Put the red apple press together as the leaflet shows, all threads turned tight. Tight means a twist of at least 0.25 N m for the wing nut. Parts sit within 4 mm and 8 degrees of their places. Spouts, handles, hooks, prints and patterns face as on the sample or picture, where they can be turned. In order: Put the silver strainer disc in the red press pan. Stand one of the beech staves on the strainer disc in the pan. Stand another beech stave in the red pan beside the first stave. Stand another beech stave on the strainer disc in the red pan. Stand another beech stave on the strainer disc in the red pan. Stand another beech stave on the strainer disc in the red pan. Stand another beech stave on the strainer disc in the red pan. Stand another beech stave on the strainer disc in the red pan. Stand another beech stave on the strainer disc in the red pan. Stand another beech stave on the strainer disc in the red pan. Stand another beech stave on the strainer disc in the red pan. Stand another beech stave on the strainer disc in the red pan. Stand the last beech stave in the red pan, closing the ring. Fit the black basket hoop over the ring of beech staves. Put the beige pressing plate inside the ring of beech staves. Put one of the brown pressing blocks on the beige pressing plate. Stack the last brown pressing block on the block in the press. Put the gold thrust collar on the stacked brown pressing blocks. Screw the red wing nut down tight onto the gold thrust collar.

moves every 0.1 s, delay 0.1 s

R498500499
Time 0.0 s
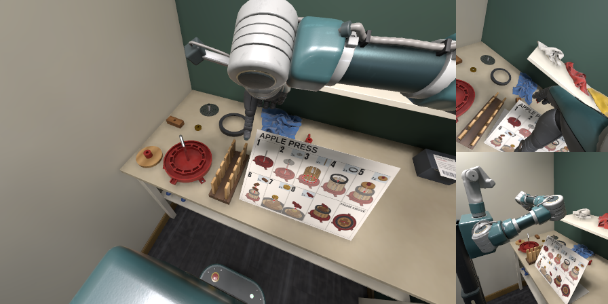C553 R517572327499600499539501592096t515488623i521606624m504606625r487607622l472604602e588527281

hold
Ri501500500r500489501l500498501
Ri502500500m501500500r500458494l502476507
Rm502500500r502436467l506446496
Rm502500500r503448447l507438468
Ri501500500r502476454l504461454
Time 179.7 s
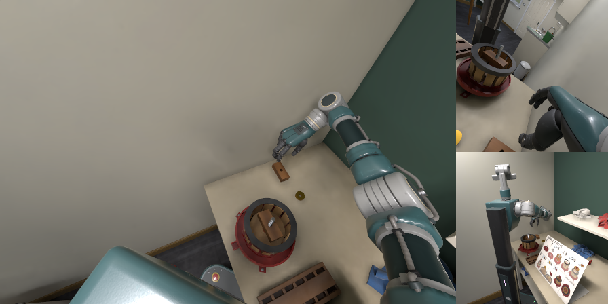C553 R556636346487599494408485464060t515509624i524584625m507584625r490540566l478539560e582585281

R499519499e499520502
R499513499e500518501
hold
hold
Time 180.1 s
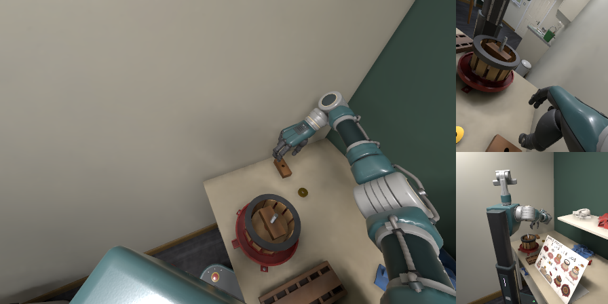C553 R556635346487599493408485464060t515509624i524584625m507584625r490540566l478539560e582586281

hold
hold
hold
R500508501502501499500
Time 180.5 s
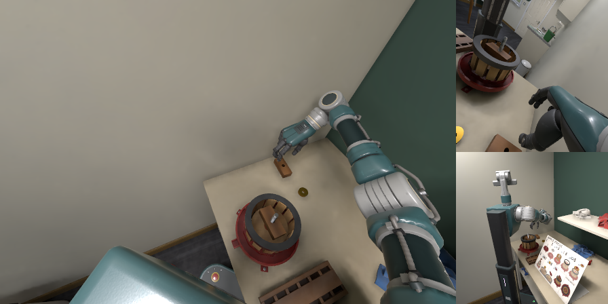C553 R556635346487599494408485464060t515509624i524584625m507584625r490540566l478539560e582586281

R503518504505501499500
R506530507509502498500
R507537509511503497500
R509542510512504497500
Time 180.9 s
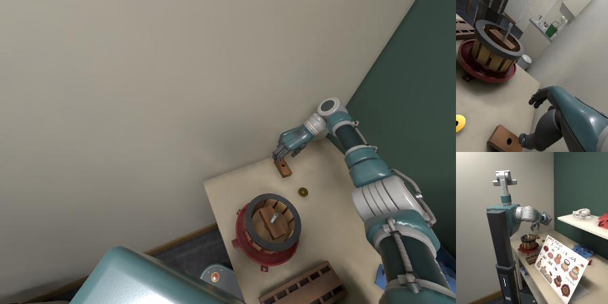C553 R558646349489599504406491466060t515509624i524584625m507584625r490540566l478539560e582590280

R509540510512504497500
R506532508510503497500
R504522506507502498500
R501512502504501499500
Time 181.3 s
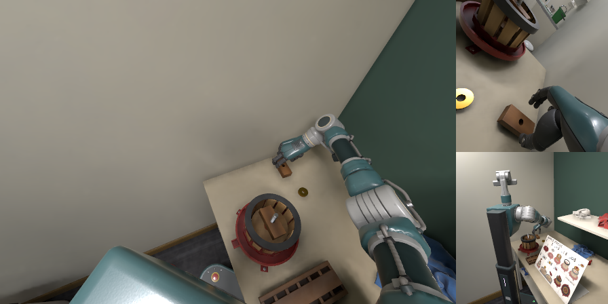C553 R562659354493598518405499469060t515509624i524584625m507584625r490540566l478539560e580595278

hold
hold
hold
R499505499t500503500i500497500m500497500
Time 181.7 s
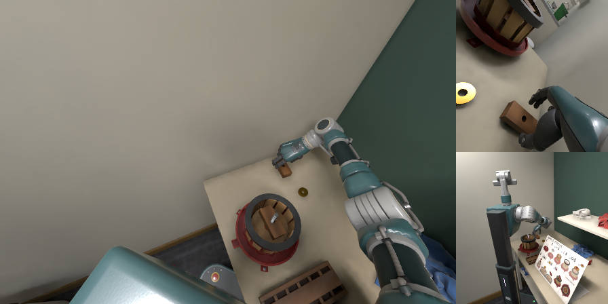C553 R562661354493598520405500470060t515509624i524584625m507584625r490540566l478539560e580595277

R499511500t500505500i500495500m500495500
R499514500i500495500
R498513499t500504500i500495500m500495500
R498510498t500504500i500495500m500495500
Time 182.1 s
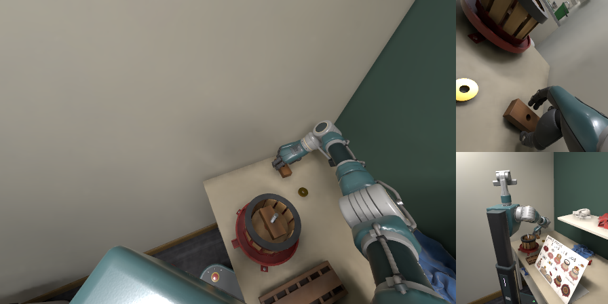C553 R562665354493598519405500470051t515513624i524579625m507580625r490540566l478539560e578595279

R499506498t500504500i500495500m500495500
R499502499t500504500i500495500m500495500
Rt500504500i500495500m500495500
Rt500504500i500495500m500495500
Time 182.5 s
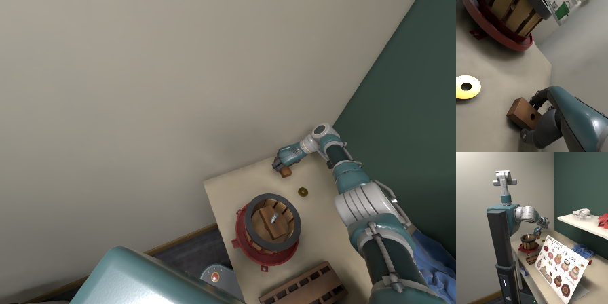C553 R562668354493598519405500469041t515517624i524574625m507574625r490540566l478539560e576595280

Rt500504500i500495500m500495500
Rt500501500i500499500m500499500
Rt501512498i499495499m499496498r500500499l501500499
Rt502523494i499490497m499491496r500500497l501500497
Rt503530491i498486496m499487495
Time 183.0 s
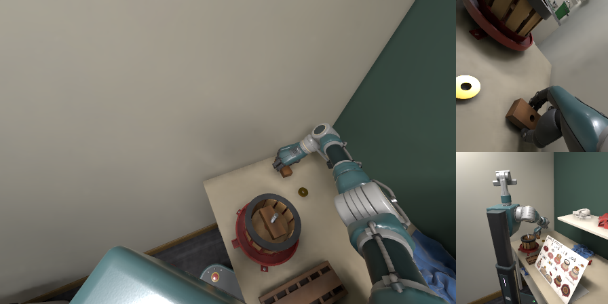C553 R562668354493598520405500470036t515519625i524571626m506571625r490540565l479539559e576595280

R495494497500501500500r500500497
R490488495500502500500t502529492i498484496m500486496r500500497l501501497
R480485491501505500500t502528492m500486495e521511479
R470483486501508500500r500500497
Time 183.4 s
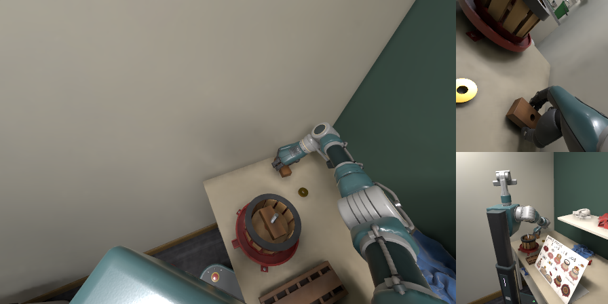C553 R560665353494598520404500472034t515521624i523570625m506570625r490540562l479540555e581598275

R459481481500510500500m499486495r500500497l500500498
R453478480500511500500
R450477480500512500500r500501497l500500498
R450477479500512501500
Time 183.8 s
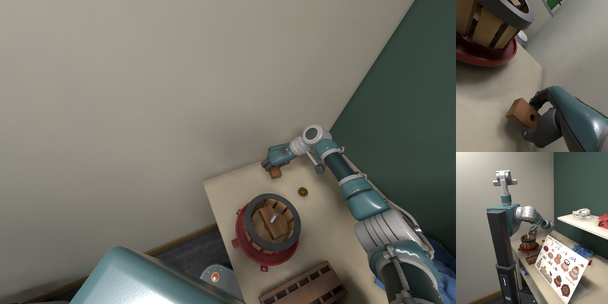C553 R546658347497598521401500484034t515521624i524570625m506570625r490540559l479540553e586603266

R451477479500512501500
R451478479500512501500r499501499l500501499
R451478480500512500500
R450478479499512500500
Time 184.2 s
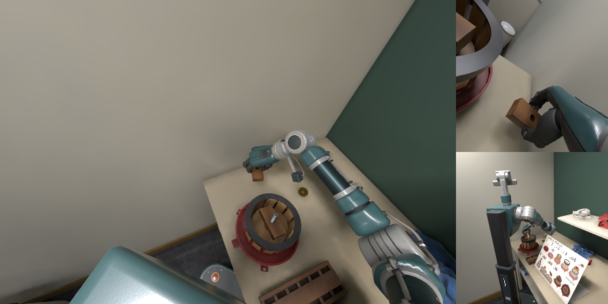C553 R524648338500598521400499503034t515521624i524570625m506570625r490541557l479540552e587608260

R451477479499512501500r500502499l500501499
R451478479500512501500
R451478480500512500500
R451478480500512500500
